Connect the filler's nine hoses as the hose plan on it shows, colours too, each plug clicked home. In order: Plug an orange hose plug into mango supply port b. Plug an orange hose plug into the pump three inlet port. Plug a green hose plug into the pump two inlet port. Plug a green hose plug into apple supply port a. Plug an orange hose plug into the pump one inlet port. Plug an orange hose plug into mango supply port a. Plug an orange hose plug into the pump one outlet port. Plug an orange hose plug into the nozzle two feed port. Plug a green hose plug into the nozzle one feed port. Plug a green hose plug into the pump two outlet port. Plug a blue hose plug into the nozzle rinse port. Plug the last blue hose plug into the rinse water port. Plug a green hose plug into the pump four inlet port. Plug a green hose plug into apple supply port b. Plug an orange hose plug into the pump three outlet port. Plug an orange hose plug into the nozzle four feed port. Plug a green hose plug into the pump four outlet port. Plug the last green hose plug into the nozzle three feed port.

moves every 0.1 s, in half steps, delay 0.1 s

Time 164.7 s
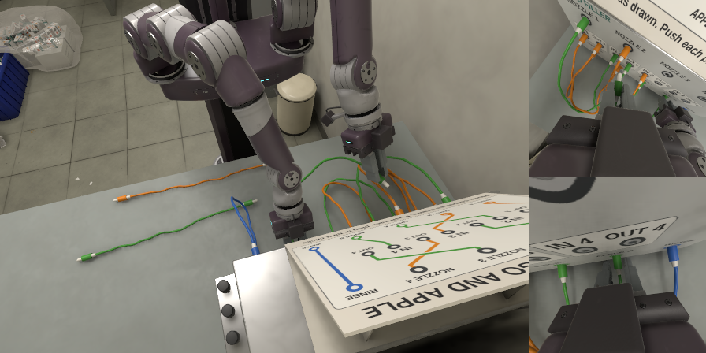C561 R511683293514582445403500475025e472582359 L554639322535582455421500439014e522543396

R472418556500512500500
R460412558502518500500
R446414554502524502500
R440416553502526502500
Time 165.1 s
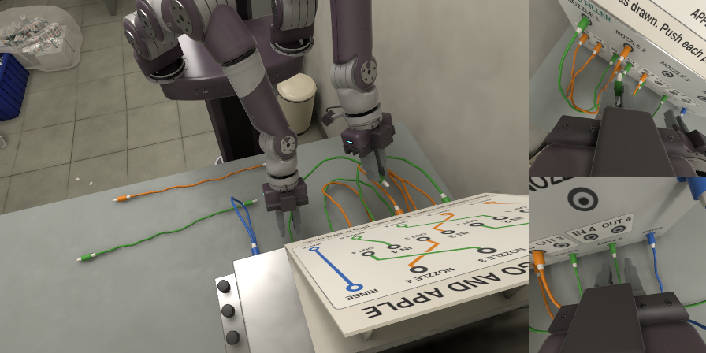C561 R504666304508582443401500486025e468564368 L554639322535582455421500439014e522543396

R437418550502528500500 L494500501500502500500
R430420545502530500500 L476506496501506496500
R420426539502530502500 L455516488501510494500
R407442525502532502500 L430528480504516490500
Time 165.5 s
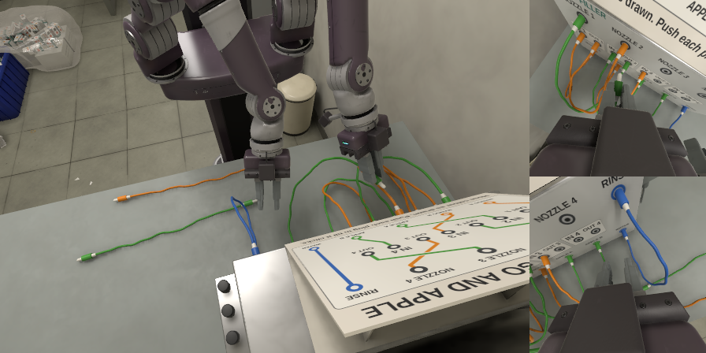C561 R490649313497582443400500506025e459549378 L549641321535582454419502442014e520544395

R393460508500532502500 L413536475506520489500
R384478493500532502500 L403540473506522487500
R383490482502530502500 L401542473506524487500
R384496476502530502500 L401540473506524489500
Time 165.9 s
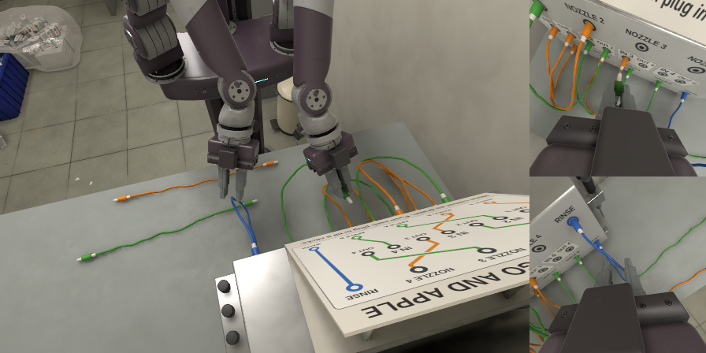C561 R468644312485582445404500527025e449543380 L531649315536581453412513455014e511550387

R385498474500528502500 L405542474506524489500
R387504471498528500500 L416544472504524489500
R392514466500530500500 L432550470504522490500
R404530457500530502500 L469556466503516492500
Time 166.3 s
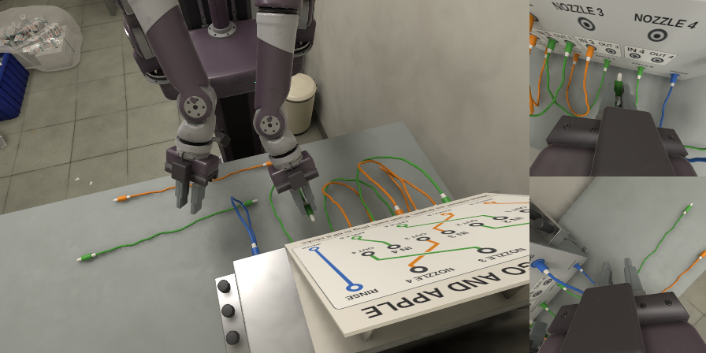C561 R445645305475582449411501546025e441544374 L513659309535580450407522470014e501558379

R417540451500526502500 L504558464503510496500
R438538457500522502500 L520542463500506498500
R457528468498516502500 L518520467
R476514486498508502500 L512504480
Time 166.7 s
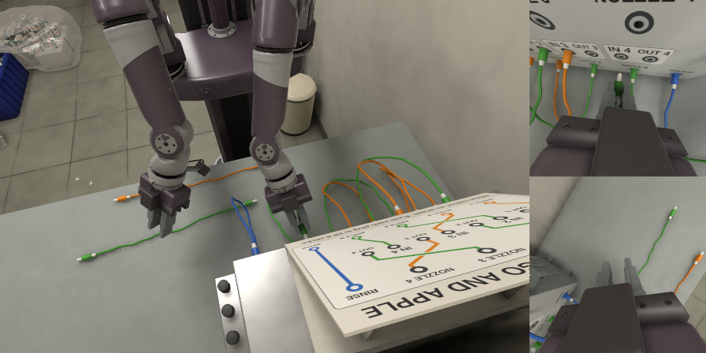C561 R432653296466582454419500559025e438550364 L514668301534579450406525476014e502567372

L507498493
L504498501
hold
hold
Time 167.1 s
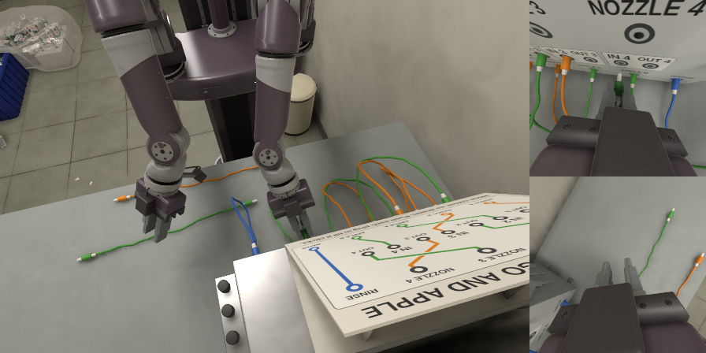C561 R430653296466582454420500560025e438551363 L515668300534579449406525475014e502568371

hold
hold
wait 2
L500498502
R504498503
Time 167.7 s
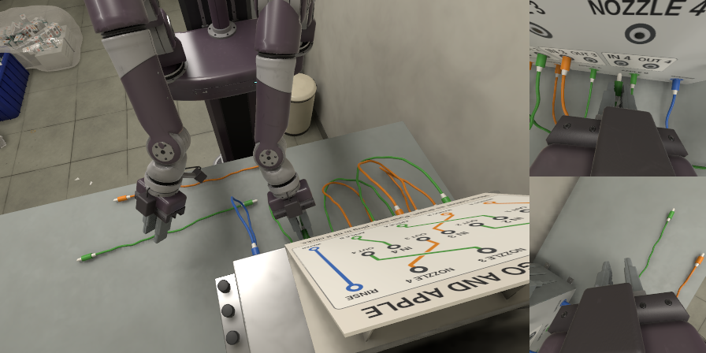C561 R430653296466582454420500560025e438551363 L515668300534579449406525475014e502568371

hold
hold
hold
hold
L504498490502500500500
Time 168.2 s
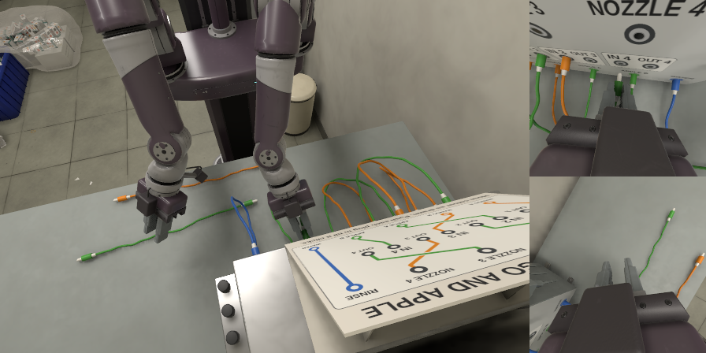C561 R431653296466582454420500560025e438551363 L515668300534579449406525475014e502568371

R502498502 L507496481
L508496477502500500500
L507498481
L507496483
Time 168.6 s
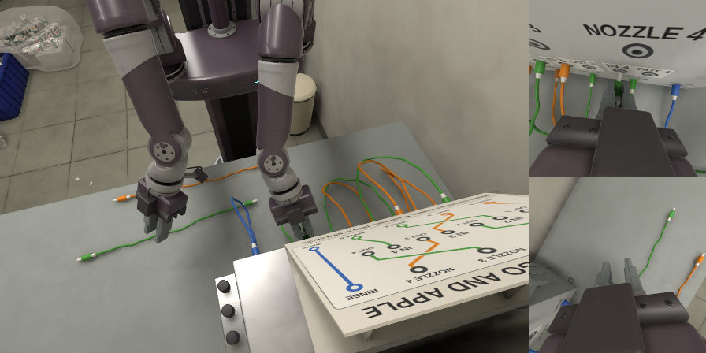C561 R431653296466582454420500560025e438551363 L516668295534580451406525476014e503570369

L507496485498500500500
L505496483496500499500
L506496477494500499500
L508496477
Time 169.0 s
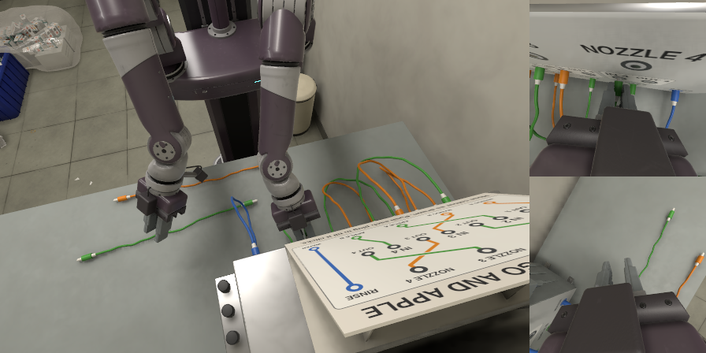C561 R431653296466582454420500560025e438551363 L517668293534580451406525476014e504572368

L509494473494500499500
L509494473496500499500
L505492481
L505492481498500502500
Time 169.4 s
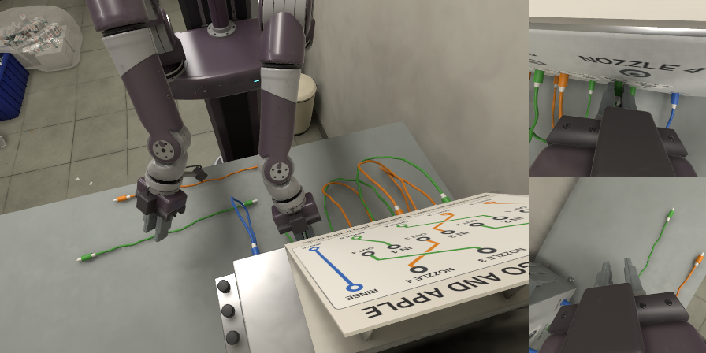C561 R431653296466582454420500560025e438551363 L517668292534581452406525476014e504573367

L505490483
L504492487496502499500
L503494494
L500496500
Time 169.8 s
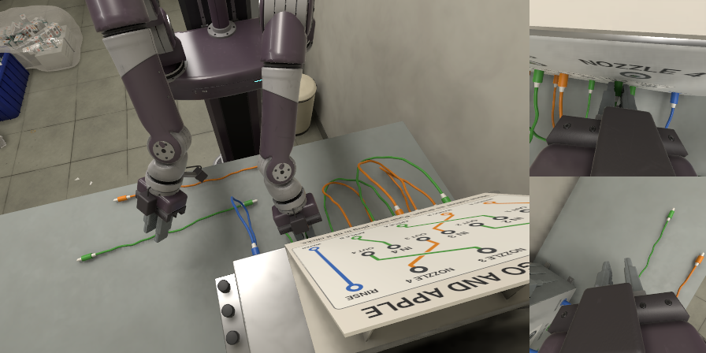C561 R431653296466582454420500560025e438551363 L518668292533581452406525476014e504573368

L499496504
L499496506
hold
hold
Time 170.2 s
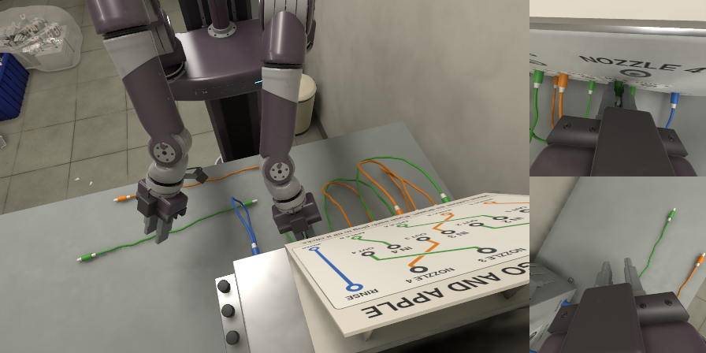C561 R431654295466582454420500560025e438551363 L518668292534580451406525476014e504572368

L499496504500500500511
hold
hold
hold
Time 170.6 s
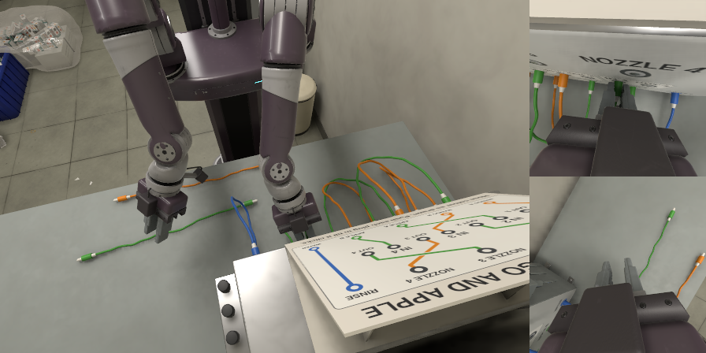C561 R431653296466582454420500560025e438551363 L518668292534580451406525476022e504572368

hold
hold
R497500504500502500500
R481506517500506500500 L499498504
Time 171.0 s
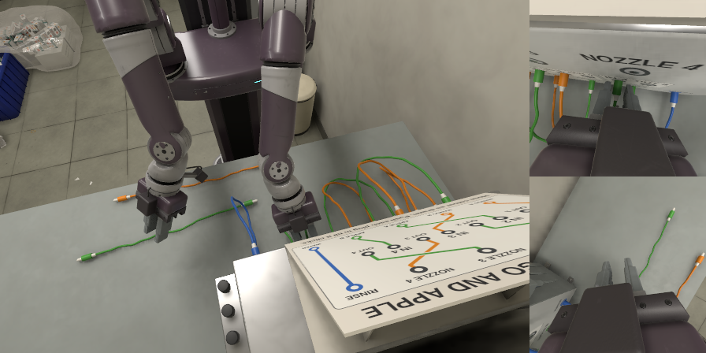C561 R431653296465582454420500560025e438551363 L517668292534580451406525476025e504572368

R462514534500514500500 L499492508
R441520551500520500500 L491474519498496500500
R426526565500526500500 L483454532498490502500
R419530571500528500500 L473442550498480502500
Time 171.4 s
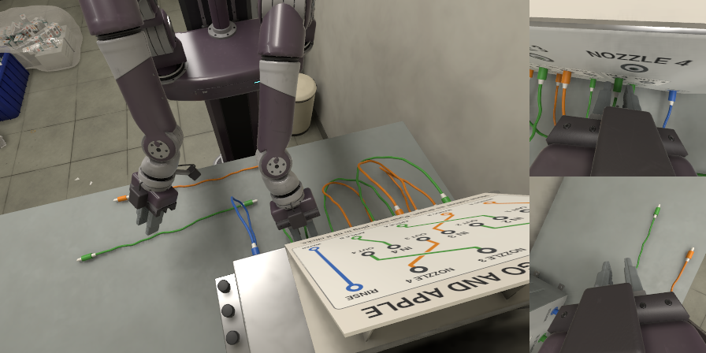C561 R420658305460582459429500570025e434551363 L516663295535580451407524473025e503567371

R417532573500528500500 L469442564496472501500
R415532573500530502500 L474468569496466501500
R417532571500530502500 L480498568495462503500
R419532571502530502500 L485516566495460503500
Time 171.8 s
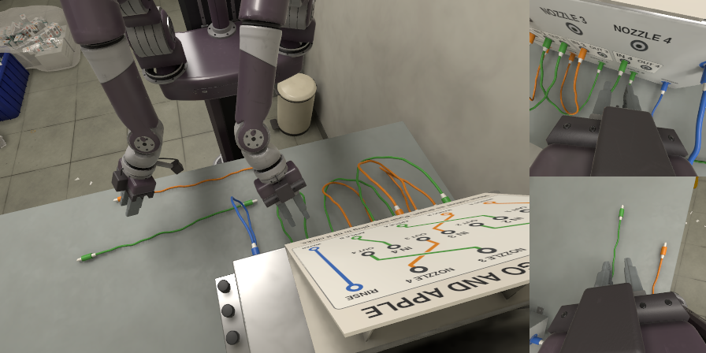C561 R402665319452582468445500583025e427553362 L510656308544579457415521452025e497560378

R419530571500528500500e456518484 L485518566495460503500
R419532573500528500500 L484518570495462503500
R421536572500528502500 L484518570493462503500
R440550557502526502500 L484518570493460503500
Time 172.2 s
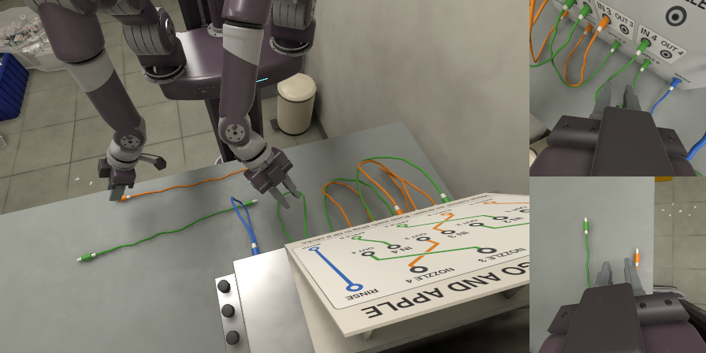C561 R385672334447582478462500593025e417557359 L506660322552578467431517430025e491560380

R461564538502520502500 L484518568495460503500
R483564517500514502500 L484520568495460503500
R497552508 L484520568495460503500
R502528502500504500500 L484520570495460503500
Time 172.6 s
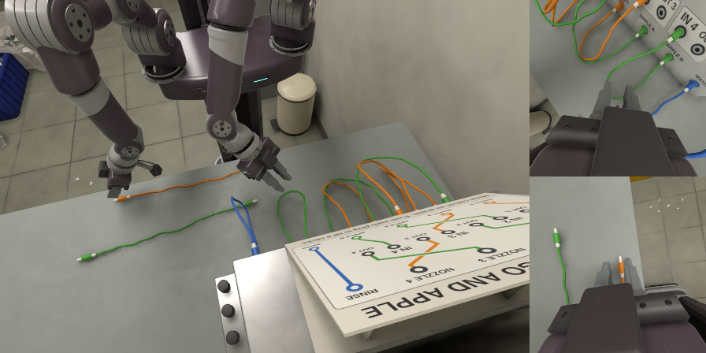C561 R380685338445582484473500596025e413568352 L503664335558578479453512413025e485562381

L484518570495460503500
R502498502 L484518572493460503500
L482520570493460503500
L482520570495460505500
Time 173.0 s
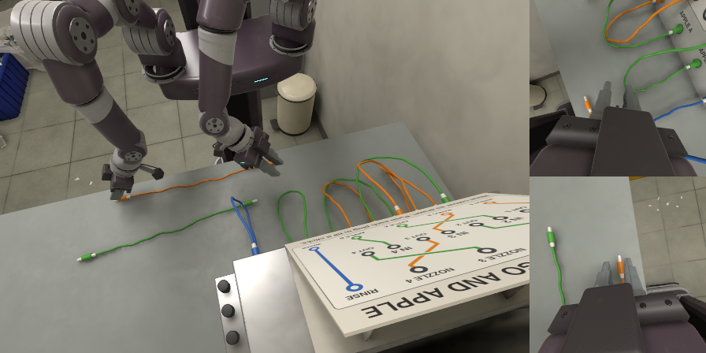C561 R380686338445582485473500596025e413570352 L499668349561579492478507403025e481563383

L482520570495462505500
L482520570495462505500
L480522568495460503500
L485540554495462503500
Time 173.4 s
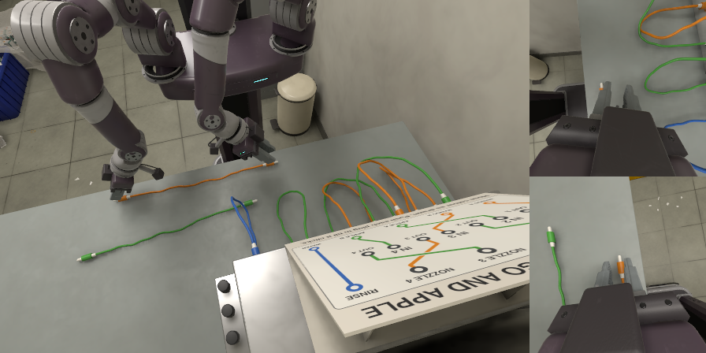C561 R380686338445582485473500596025e413570351 L495672362559581505505502400025e477564384

L489560541495466503500
L496566524497474504500
L498556510497484504500
L501532504498492502500
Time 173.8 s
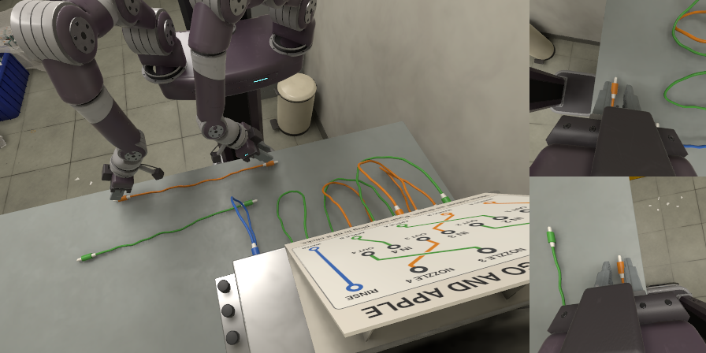C561 R380686338445582485473500596025e413570351 L493685367556582514524500403025e475574380

L501512504
hold
hold
hold
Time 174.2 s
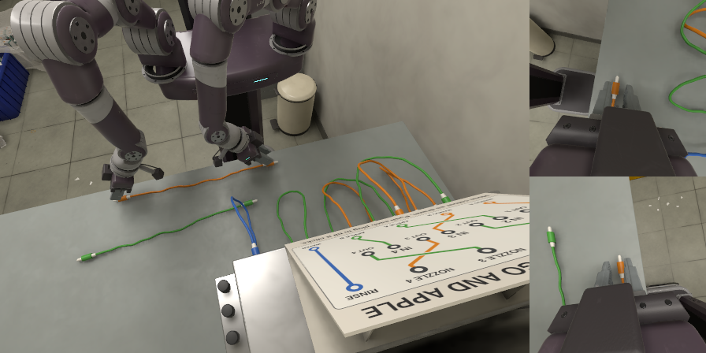C561 R380686338445582485473500596025e413570352 L493686368556582514525500403025e474575379

hold
hold
hold
L504498503
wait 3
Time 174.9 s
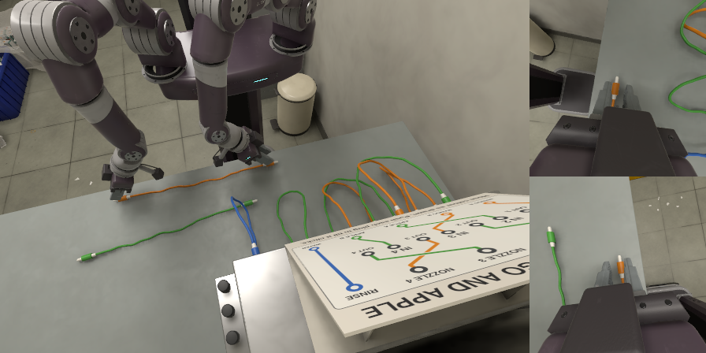C561 R380686338445582485473500596025e413570352 L493686368556582514525500403025e474575379

R503514505 L503514505
R505532507498502502500 L505530505
R505536507 L503534505
R505530505 L502530502502500502500
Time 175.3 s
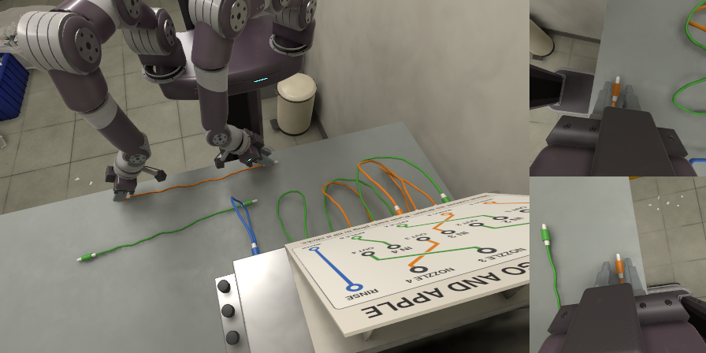C561 R380692339444582485474500597025e413575349 L494691368556582514525500403025e474579378

R503524505500500500500 L501526504
R502520502 L503522505
R501512504 L502512502498500500500
R502504502
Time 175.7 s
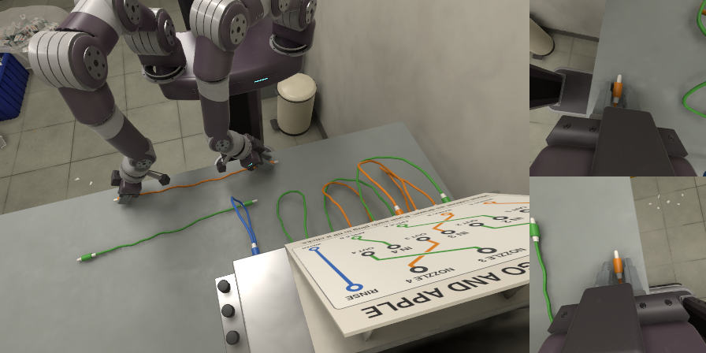C561 R381696339444582485474500597025e413580347 L494696368555582515525500403025e473583376

hold
hold
R502496502500500500475 L502498502500500500475
hold
hold
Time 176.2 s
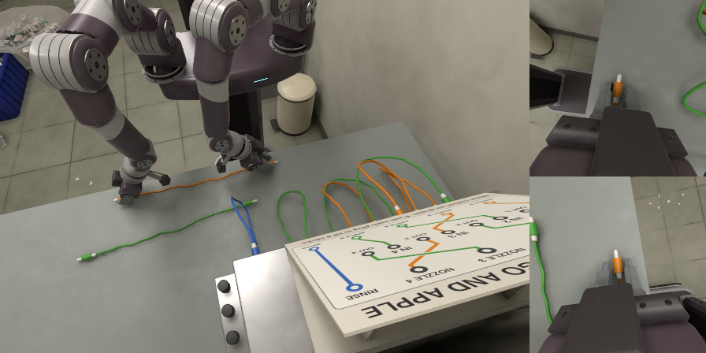C561 R381696339444582485474500597014e414580347 L494696368556582515525500403015e473583377

L502500502
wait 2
R502496502 L502496502
R502480502500498500500 L500480502500504500500
R506458501500496500500 L498460500500508500500
R514430498500492500500 L499434494502516500500
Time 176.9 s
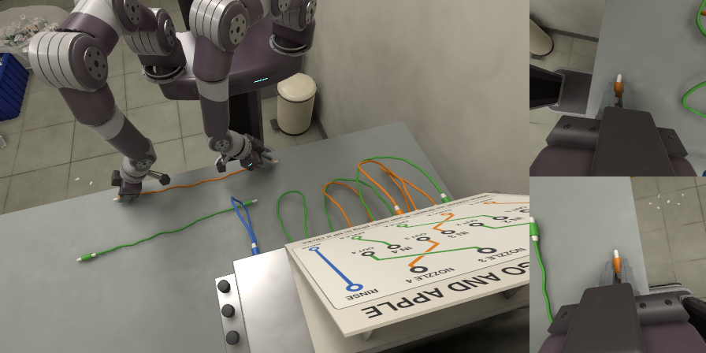C561 R381694339444582485473500596014e414576349 L494693368556582514523500403014e473579378

R527414494500486500500 L504418487504522499500
R548422482500478500500 L517430472505530497500
R566440469500472500500 L527452460505534495500
R578452460500470500500 L533468451507536495500
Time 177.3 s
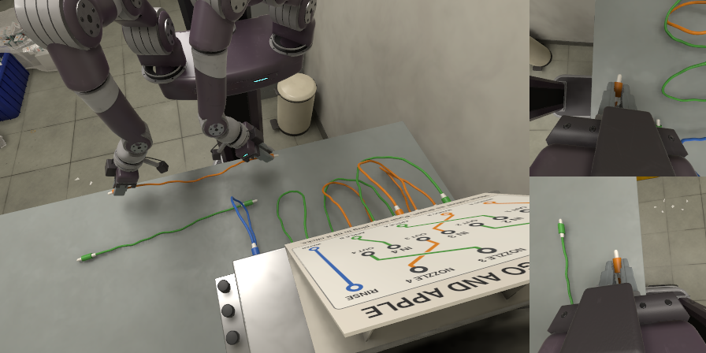C561 R388678337447582478462500592014e421561357 L496679364558581505506503400014e477568382

R580456459500468500500 L533474449505538495500
R580458459500468500500 L533474449505538495500
R580458461500468500500 L533474451505538495500
R582458461500468498500 L533474451505538497500
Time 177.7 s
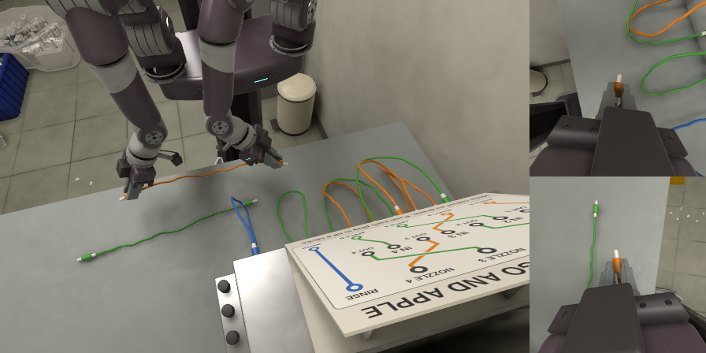C561 R404670328452581467442500582014e431554362 L502674353560579494480508402014e482565381

R582456461500468498500 L533476451505538497500
R582456459500468500500 L533476451505538497500
R582458459500466500500 L533476451505538497500
R582458461500468498500 L533474451505538497500
